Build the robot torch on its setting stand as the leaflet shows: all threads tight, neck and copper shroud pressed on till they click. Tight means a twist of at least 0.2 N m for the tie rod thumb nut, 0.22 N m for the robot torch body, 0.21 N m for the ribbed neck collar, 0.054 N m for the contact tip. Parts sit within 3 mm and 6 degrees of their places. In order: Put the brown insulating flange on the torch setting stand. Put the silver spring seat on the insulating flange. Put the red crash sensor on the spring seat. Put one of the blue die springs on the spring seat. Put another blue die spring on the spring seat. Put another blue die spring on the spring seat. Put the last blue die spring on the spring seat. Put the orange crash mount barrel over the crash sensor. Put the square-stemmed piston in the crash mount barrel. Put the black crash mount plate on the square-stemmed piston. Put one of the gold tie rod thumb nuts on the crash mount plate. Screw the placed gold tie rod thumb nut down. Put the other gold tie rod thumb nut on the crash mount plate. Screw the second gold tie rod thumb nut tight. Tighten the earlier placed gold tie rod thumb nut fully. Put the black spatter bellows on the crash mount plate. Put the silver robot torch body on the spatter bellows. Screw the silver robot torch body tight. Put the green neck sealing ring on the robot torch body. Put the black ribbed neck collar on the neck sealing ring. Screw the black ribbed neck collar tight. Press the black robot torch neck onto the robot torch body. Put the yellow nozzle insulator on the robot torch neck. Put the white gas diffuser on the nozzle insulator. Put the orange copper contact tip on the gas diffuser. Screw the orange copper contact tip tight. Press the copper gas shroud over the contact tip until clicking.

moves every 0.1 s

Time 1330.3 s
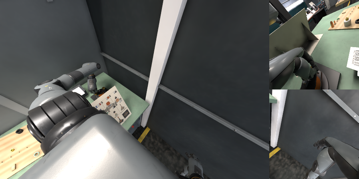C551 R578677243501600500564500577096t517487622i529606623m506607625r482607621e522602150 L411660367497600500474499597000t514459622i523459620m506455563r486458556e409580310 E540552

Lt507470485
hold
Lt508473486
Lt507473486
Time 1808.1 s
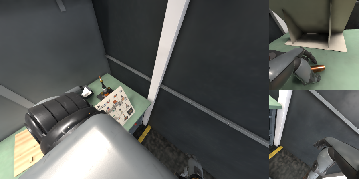C551 R576677242500600500564500576096t517487622i529606623m506607625r482607621e520602150 L396694330491591461400491503021t517479624i526428625m506456575r487460566e406592294 E540552

L500499499505500498500
L500497498511500497500
L499496496516500497500
L499496495518500496500
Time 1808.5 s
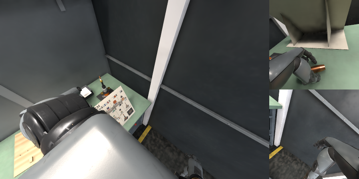C551 R576677242500600500564500576096t517487622i529606623m506607625r482607621e520602150 L396693330494596474400494502021t517479624i526428625m506456575r487460567e400589285 E540552

L499497495519500495500
L499498496519500495500
L498498496518500495500
L498498496518500496500
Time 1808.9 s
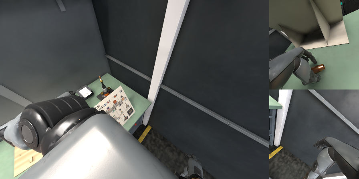C551 R576677242500600500564500576096t517487622i529606623m506607625r482607621e520602150 L395692329501600502400501502021t517479624i526428625m506456575r487460567e396587271 E540552

L499499495519500496500
L499500495519500495500
L499500495518500495500
L499501495518500496500
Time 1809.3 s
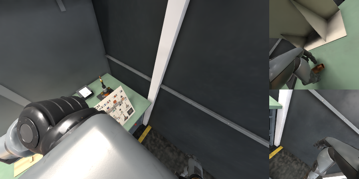C551 R576677242500600500564500576096t517487622i529606623m506607625r482607621e520602150 L395691329507595530400507503021t517479624i526428625m506456575r487460567e398590259 E540552

L499502496518500496500
L499502496518500496500
L500502497518500496500
L500502496516500496500
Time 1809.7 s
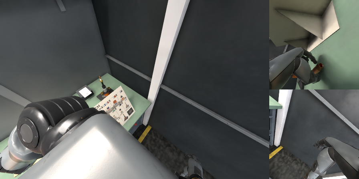C551 R576677242500600500564500576096t517487622i529606623m506607625r482607621e520602150 L395692328513583555401512505021t517479624i526428625m506456575r487460567e404595253 E540552

L500502497512500497500
L500502499508500498500
L499501500504500499500e500501504
L500501500
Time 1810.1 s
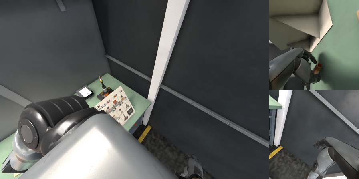C551 R576677242500600500564500576096t517487622i529606623m506607625r482607621e520602150 L395692327515574565401514507021t517479624i526428625m506456575r487460567e406598253 E540552

hold
hold
hold
L500501500
L500502500
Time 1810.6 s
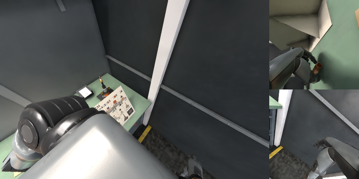C551 R576677242500600500564500576096t517487622i529606623m506607625r482607621e520602150 L395693327515574565401514507021t517479624i526428625m506456575r487460567e406598254 E540552

L500502500
L500502500
L500502500
L500502500
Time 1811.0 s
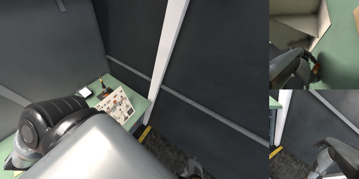C551 R576677242500600500564500576096t517487622i529606623m506607625r482607621e520602150 L395693327515574565401514507021t516479624i526428625m506456575r487460567e406599254 E540552

L500500500
hold
Lt501500500
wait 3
Lt501496500i500503500
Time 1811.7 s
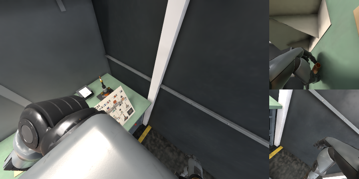C551 R576677242500600500564500576096t517487622i529606623m506607625r482607621e520602150 L395693327515574565401514507021t516479624i526428625m506456575r487460567e406599254 E540552

L500499500t501495500i500504500
Lt501495500i500504500
Lt500495500i500504500
Lt500496500i500504500
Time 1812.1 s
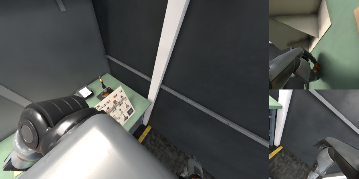C551 R576677242500600500564500576096t517487622i529606623m506607625r482607621e520602150 L395693327515574565401514507013t517474624i525433625m506456575r487460567e406598254 E540552

Lt500496500i500504500
Lt500496500i500505500
Lt500501500i500505500
Lt500497499i500503499
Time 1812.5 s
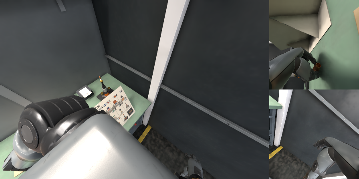C551 R576677242500600500564500576096t517487622i529606623m506607625r482607621e520602150 L395693327515574565401514507009t517472624i525436625m506456575r487460567e406598254 E540552

Lt501492498i500506498m500500498r500500498
Lt501490498m500500497r500500497
Li499507498m500500497r500500497
Lm500500497r500500497
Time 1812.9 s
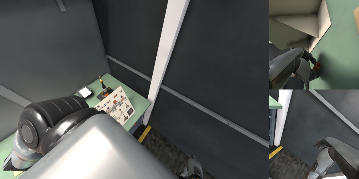C551 R576677242500600500564500576096t517487622i529606623m506607625r482607621e520602150 L395693327515574565401514507007t516470624i525437625m506456572r487460564e406598254 E540552

Lm500500497r500500497
Lm500500497r500500497
L500499500499500500500
L501496501494498501500m500500497r500500497
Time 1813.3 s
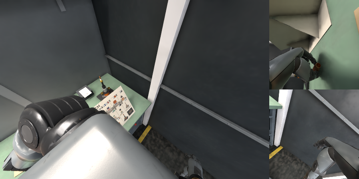C551 R576677242500600500564500576096t517487622i529606623m506607625r482607621e520602150 L395693327515575565401514507007t516470624i525437625m506456568r487460560e406598254 E540552

L503493501488495503500
L504491502484492503500m500500497r500499498
L505491502482491503500
L505492502481491502500
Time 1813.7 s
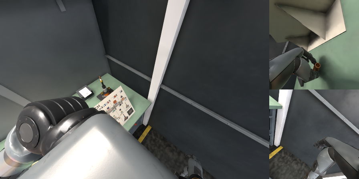C551 R576677242500600500564500576096t517487622i529606623m506607625r482607621e520602150 L396690328506588547401510493007t516470624i525437625m506456565r487459558e402592249 E540552

L504492503481491501500t502492498m500499498r500499499
L503493503481491501500
L503494503481491500500e486482516
L503495503481490499500
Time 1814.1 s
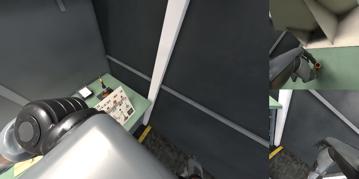C551 R576677242500600500564500576096t517487622i529606623m506607625r482607621e520602150 L397688328500598520403504478008t517470624i525437625m506455563r487458557e396584254 E540552

L502496502481490499500
L502497503481491498500
L502498503481491497500
L502499503481491497500
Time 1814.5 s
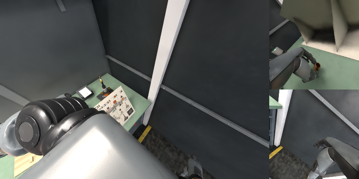C551 R576678242500600500564500576096t517487622i529606623m506607625r482607621e520602150 L398687328502600491407499464008t517470624i525437625m506455563r487458557e393581263 E540552

L502499502481491497500
L502499502482491496500
L502500502482491495500
L501502502482491494500
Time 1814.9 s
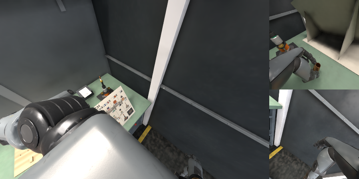C551 R576678242500600500564500576096t517487622i529606623m506607625r482607621e520602150 L399687327511593464412492453008t517470624i525437625m506455563r487458557e395583274 E540552

L501503502482491493500
L501503501483492494500
L501503501485493495500
L500503501489494496500
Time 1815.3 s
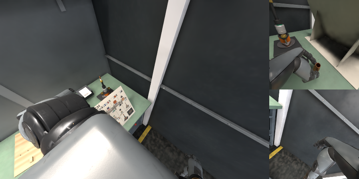C551 R576677242500600500564500576096t517487622i529606623m506607625r482607621e520602150 L400688327525579444418487444007t517470624i525437625m506455563r487458557e402590287 E540552

L501502500493496497500
hold
hold
L499500499500500500500
